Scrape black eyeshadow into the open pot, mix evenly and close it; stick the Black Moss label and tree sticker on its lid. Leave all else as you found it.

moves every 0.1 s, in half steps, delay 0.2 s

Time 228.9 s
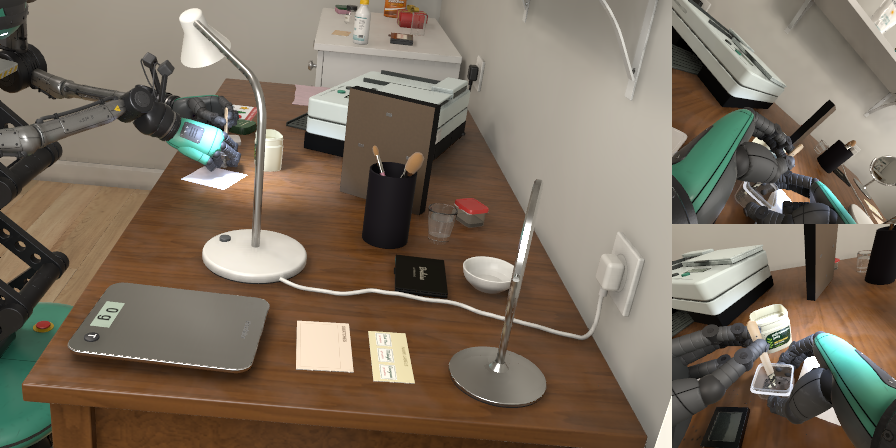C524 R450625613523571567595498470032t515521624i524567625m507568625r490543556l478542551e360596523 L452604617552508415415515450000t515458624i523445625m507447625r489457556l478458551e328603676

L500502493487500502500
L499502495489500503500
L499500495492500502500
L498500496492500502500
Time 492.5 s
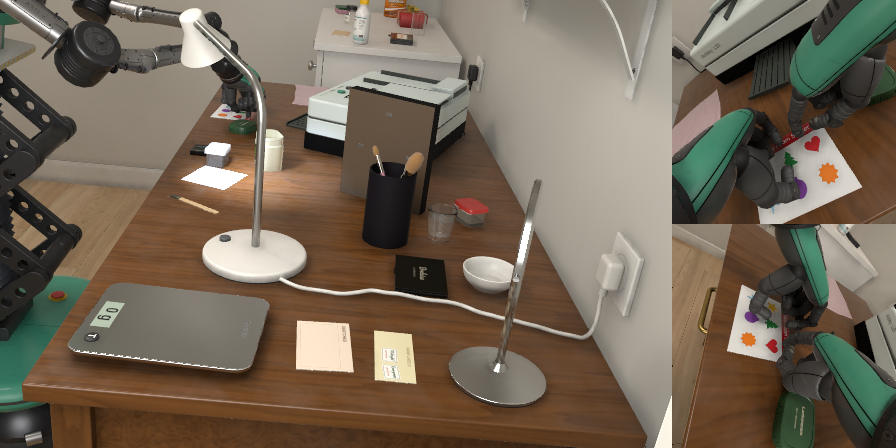C524 R452628687500600501547499588000t533578595i529610621m505540564r490537559l478538555e391575598 L452625711500600493401501511017t517476606i517430608m507457574r490460566l478460559e351575753

hold
hold
Ri499498501 L502502501
L502508501
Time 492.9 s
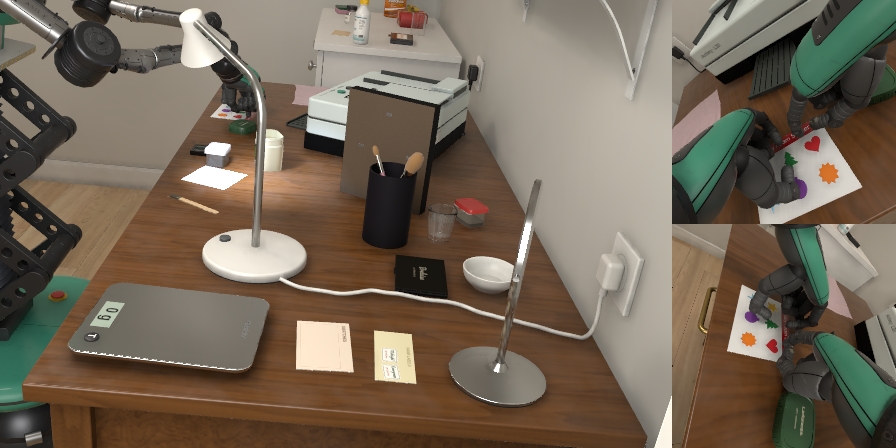C524 R452628687500600501547499588000t533578595i529610621m505540564r490537559l478538555e391575598 L453625711500600493401501511017t517476606i517430608m507457574r490460566l478460559e351575753

L502512501
L502512501
Ri500499501 L502510501
L500508500
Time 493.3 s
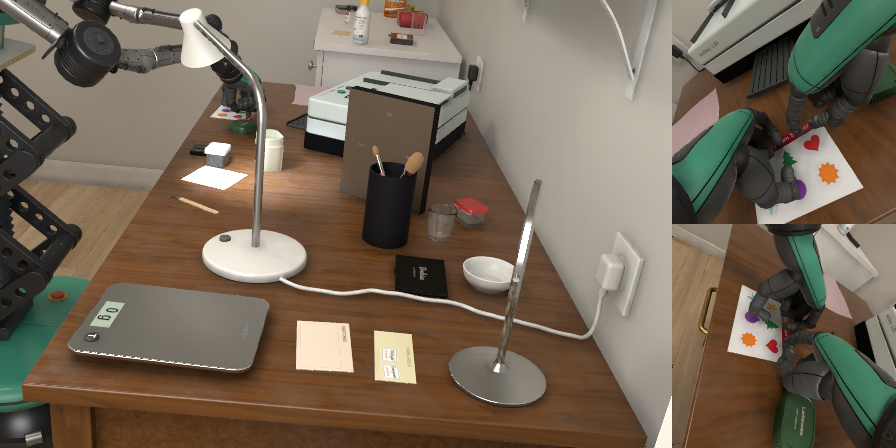C524 R452628687500600501547499588000t533578595i529610621m505540564r490537559l478538555e391575598 L453626711500600493401501511017t517476606i517430608m507457574r490460566l478460559e351575752

L499508502
L499506502
Lt500501500
Li500499500
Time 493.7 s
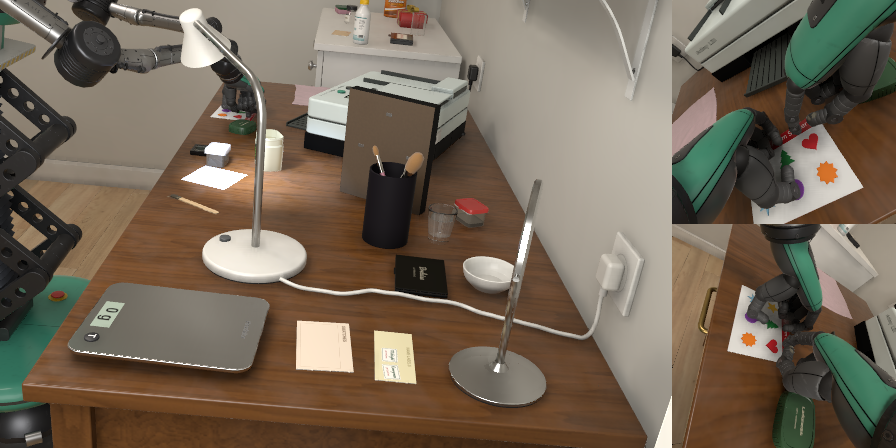C524 R452628687500600501547499588000t533578595i529610621m505540564r490537559l478538555e391575598 L453628711500600493401501511017t517476606i517431607m507457574r490460566l478460559e351576752

hold
Ri500498501 Lt500501501
hold
Li499499501
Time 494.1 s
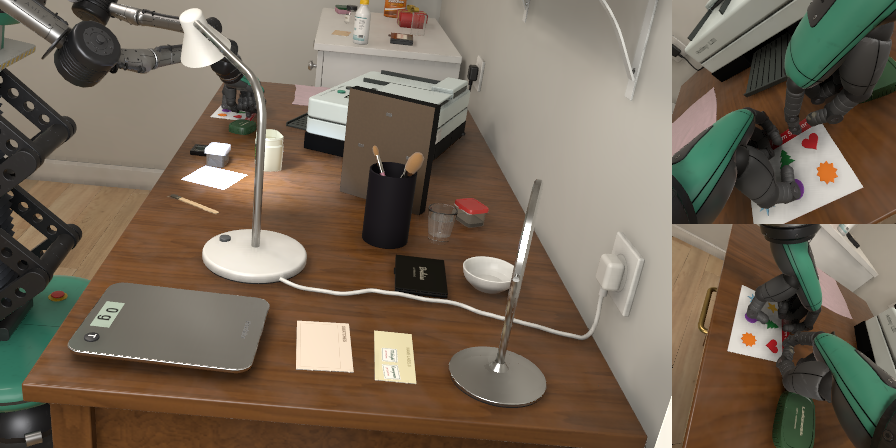C524 R452628687500600501547499588000t533578595i529610622m505540564r490537559l478538555e391575598 L453628711500600493401501511017t517476606i517430607m507457574r490460566l478460559e350576752

Ri500499500
Ri500499500
Lt500499501i500502501
Lt500496500i500505500
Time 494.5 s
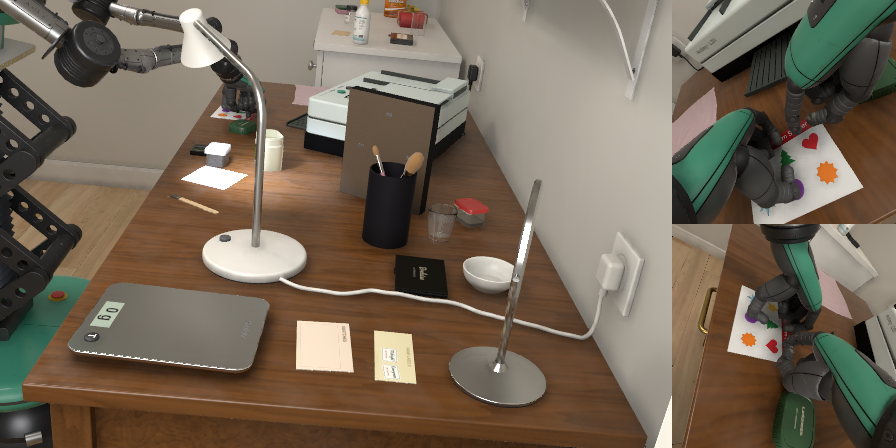C524 R452628687501600501547499588000t533578595i529610622m505540564r490537559l478538555e391575598 L453628711500600493401501511017t517476606i517430607m507457574r490460566l478460559e351576752

Li501505500
Lt500501500i501505500
Li501505500
Li500505500
